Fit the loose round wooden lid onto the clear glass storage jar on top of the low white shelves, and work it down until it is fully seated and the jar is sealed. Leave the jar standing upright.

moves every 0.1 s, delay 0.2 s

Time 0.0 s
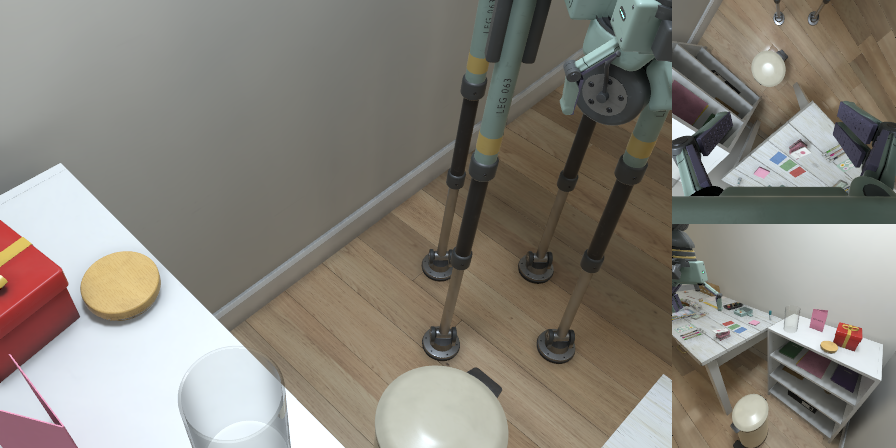C549 R581629400500600500600500498120e658612415

hold
R496501499
R489502497499502500500e492501491
R476504494498504501500e482501482
R463506491497505502500e472502475
R454507490497507502500e465501473
R449508489496509503500e461501473
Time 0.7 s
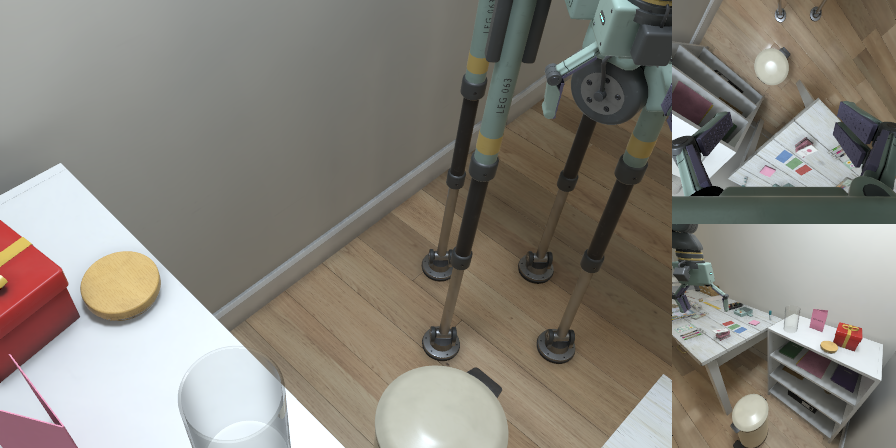C549 R572630398499600498600501494120e652612408

R446509490495510503500e459502475
R447509491495510504500e460503479
R447509491494511504500e461503482
R446508491494512504500e457510479
R446509492494512504500e455514479
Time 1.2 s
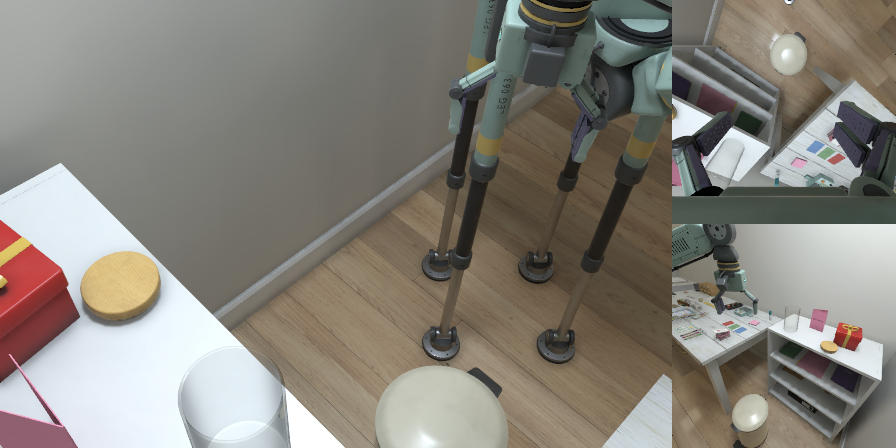C549 R545635393493599491597504476120e630613396

R447509493494513504500e458511485
R447509494493513505500
R447509495493513505500
R446510495493513505500e458516490
R446510495494513504500e456518491
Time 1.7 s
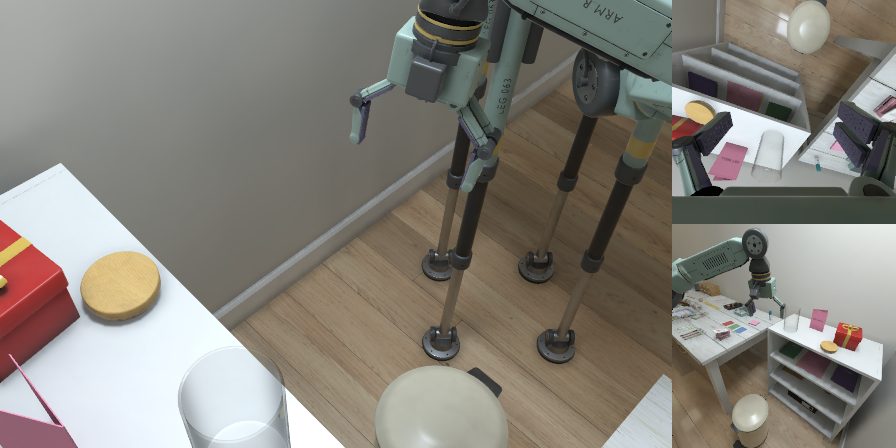C549 R517639390484597483589506454120e608617390

R447511496494513504500e461514496
R447511497493513505500
R447512498493513505500
R447513498494512504500
R448514498494512504500e463518502
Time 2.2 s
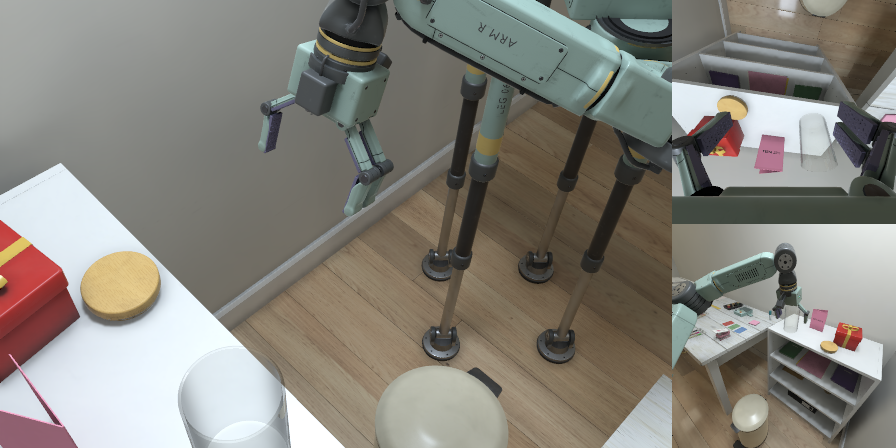C549 R489645388474594478575506434120e587624388

R448515499494512505500e463524501
R448517499494511505500e463520505
R449519499495510504500e467515509
R450521499495510504500e468515510
R451525499495510503500
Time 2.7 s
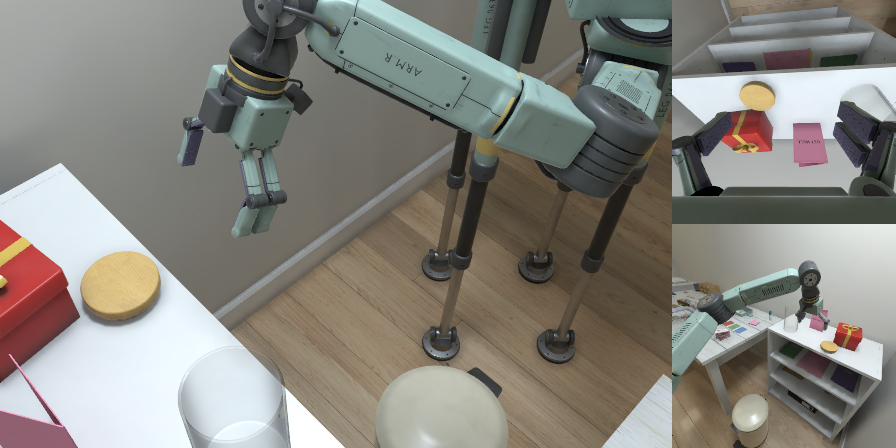C549 R463653388464590476560503420120e568632392

R455528499496508503500
R459531498497506503500
R467532497
R477530496
R486523496
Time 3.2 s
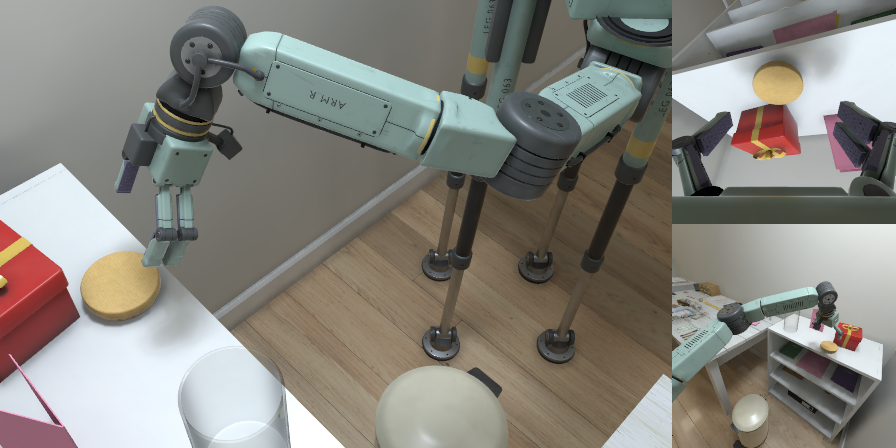C549 R440668388458587476550500413120e553641398

R493515497
R497508498
R499504499
hold
hold
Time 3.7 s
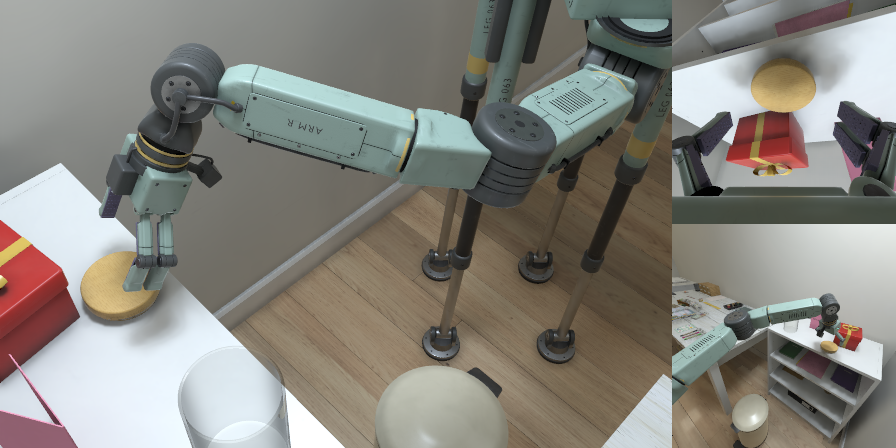C549 R436675387457587475550500413120e550645399

R500500499
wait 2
R500501500
R498505499
R496511498
R495518498
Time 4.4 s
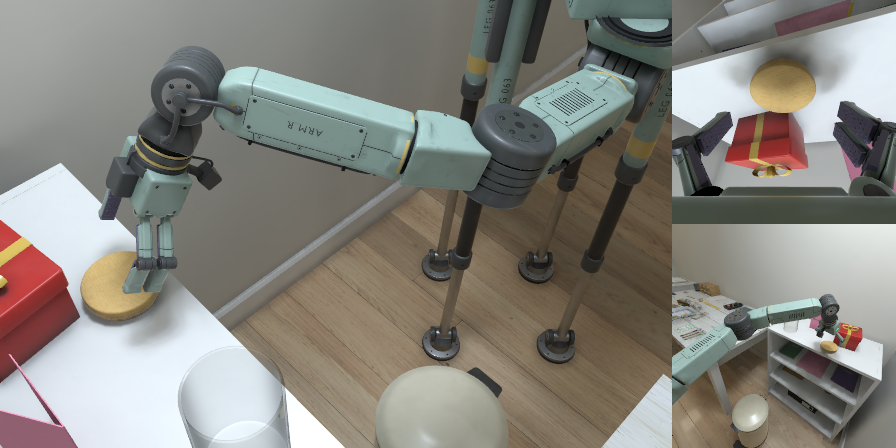C549 R436676387457587475550500413120e550645399

R495523498
R496522498
R497518498
R498512499
R499508500
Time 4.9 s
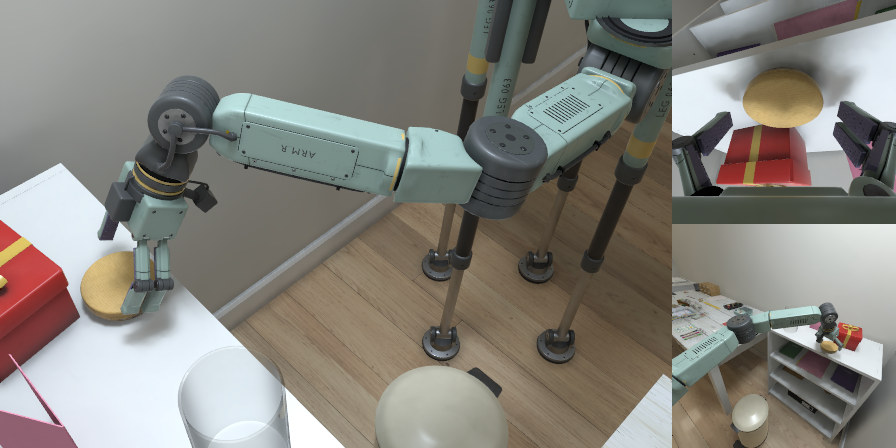C549 R433686385457587475550500413120e549650398

R499503500
hold
R500500500500501500468
hold
hold
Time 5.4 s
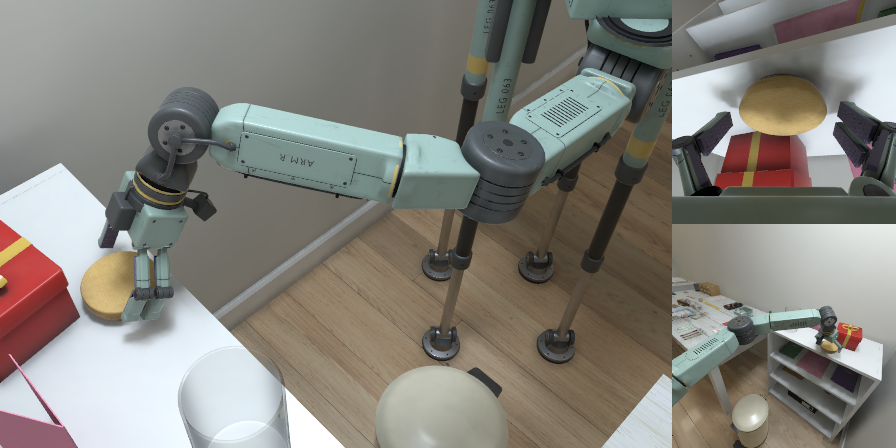C549 R433689385457587476549500413120e549651398

hold
hold
hold
hold
hold
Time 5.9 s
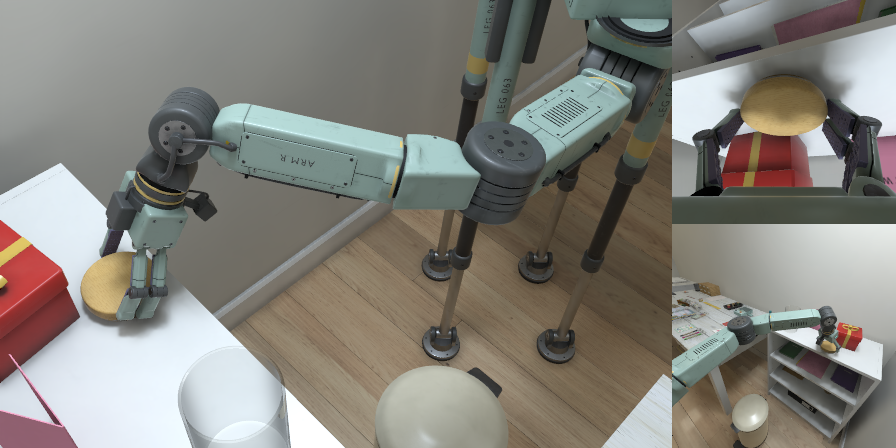C549 R433688385457587476549500413098e549651398

hold
hold
R501495500
R504488500
R508476499
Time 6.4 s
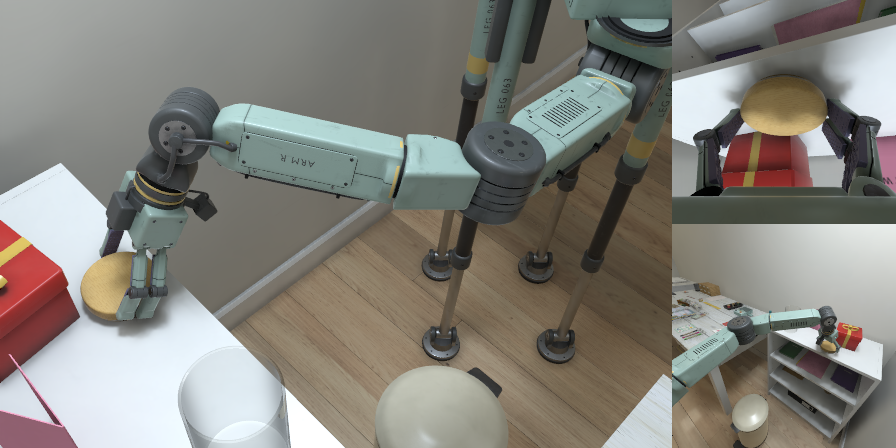C549 R433688385457587476549500413098e549651398

R512467497500499500500
R516460492500498500500
R519457488500496500500
R523457481500494500500
R524460477500493500500
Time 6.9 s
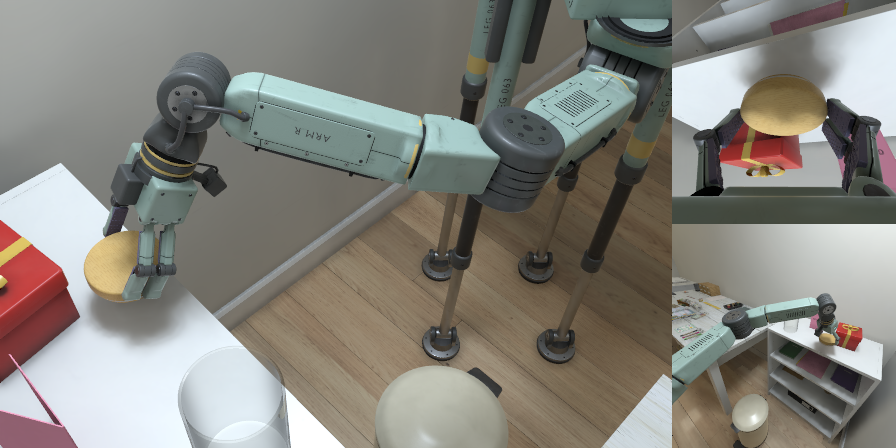C549 R440671382457587474552500414098e553642397

R524464472500493500500e511485498
R525467469500492499500
R527470465500491499500
R527473464499491500500
R527476462499491500500
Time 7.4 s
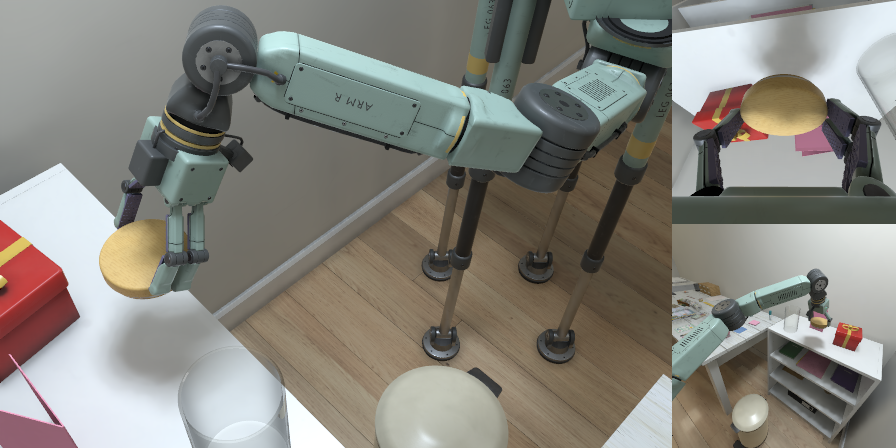C549 R453652368461587469563500422098e560634396

R527480460500491500500
R526483459500492500500
R527486457500492500500
R527491458499493500500
R525495459499494500500
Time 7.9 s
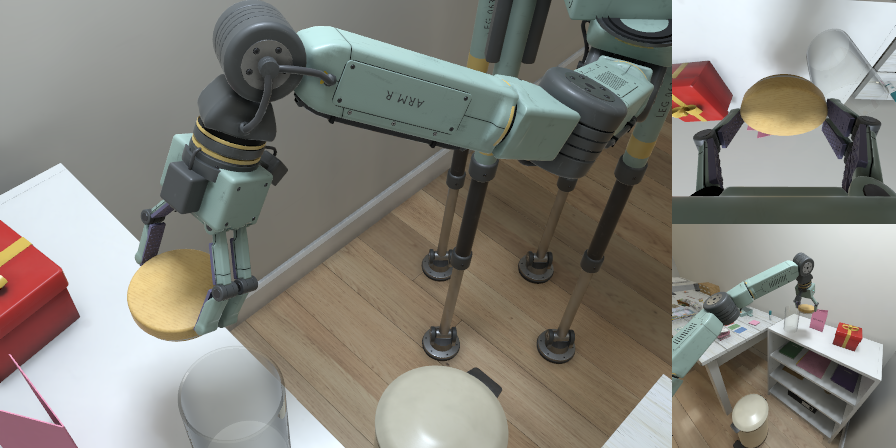C549 R467642346466587464574500433098e564629396

R521499464499496500500
R517502471500497500500
R511504482
R506503490
R502502495
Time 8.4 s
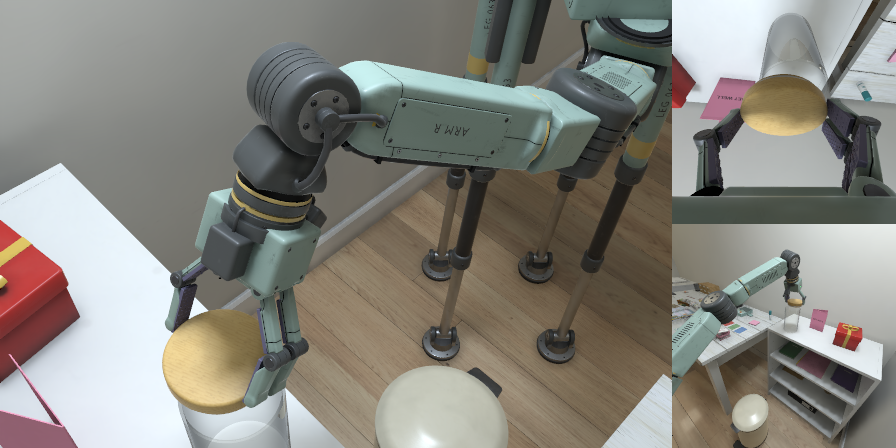C549 R477642330469587461578500438098e566629394

R501500498
R500500500
hold
R500500500
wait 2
R500502501
R501505501
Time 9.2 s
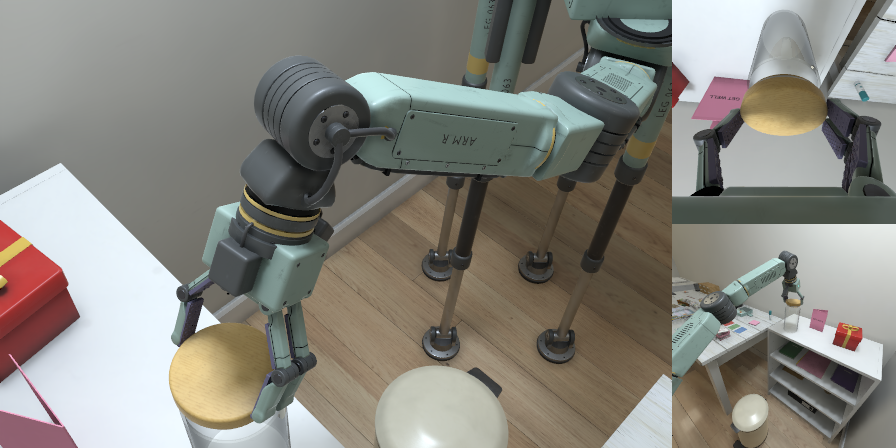C549 R478642328469587461578500438098e567629394

R501508501
R501510500
R500511500
R500510500
R500510500
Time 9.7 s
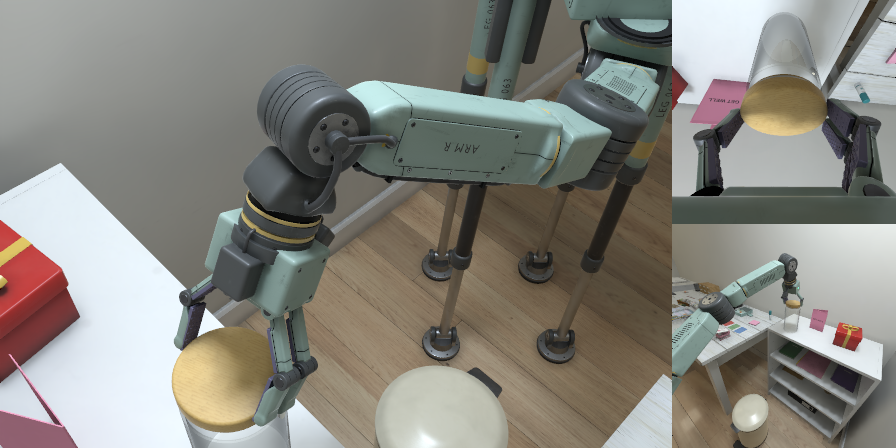C549 R478646329469587461578500438098e570631391

R500509500
R499510500
R499509499
R499510499
R499511499
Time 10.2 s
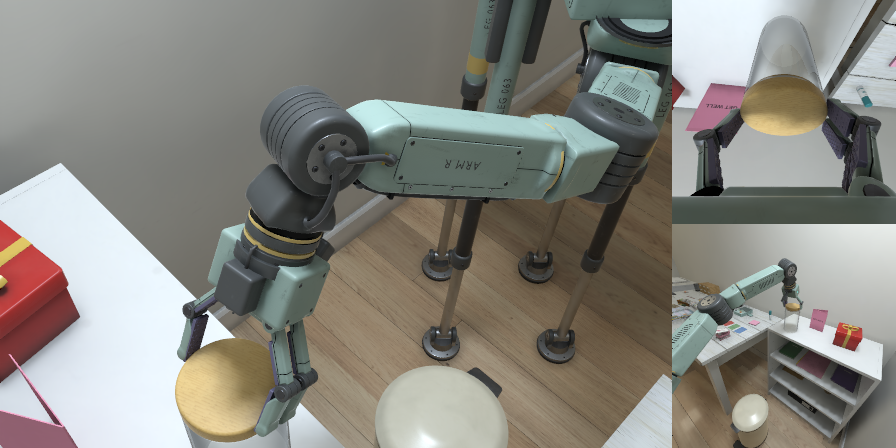C549 R478650329468586460578500438098e572633389

R499511499
hold
R499511499
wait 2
R499508499
R499505499
R500502500
